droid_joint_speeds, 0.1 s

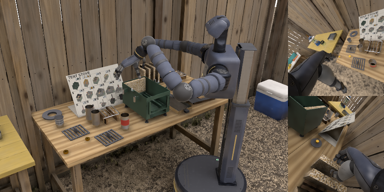R joints 65 65 -61 49 111 -70 -65, 571 -556 886, 0 0 -100, 77 64 0, 31, tips 15 24 124, 21 70 125, 4 69 125, -13 70 122, -28 72 109. L joints 98 51 -61 97 73 -98 40, 567 273 1174, 0 0 -100, -100 0 0, 96, tips 15 12 123, 21 -106 124, 4 -106 125, -13 -107 122, -28 -104 102. Torso joints 651. Base. Camera 383 1766 1836, 6 -89 -46, -100 -7 1

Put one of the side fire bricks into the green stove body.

[0.01, -0.03, 0.00, -0.06, 0.00, -0.01, -0.03, 0.68, 0.000, 0.000, 0.000, 0.000, 0.000, 0.000, 0.000, 0.000, 0.000, 0.000, 0.000, 0.000, 0.000, 0.000, 0.000, 0.00, -0.01, 0.00, -0.01, 0.00, 0.00, 0.00, 0.00, 0.000, 0.000, 0.000, 0.000, 0.000, 0.000, 0.000, 0.000, 0.000, 0.000, 0.000, 0.000, 0.000, 0.000, 0.000, 0.000, 0.000, 0.000, 0.00]
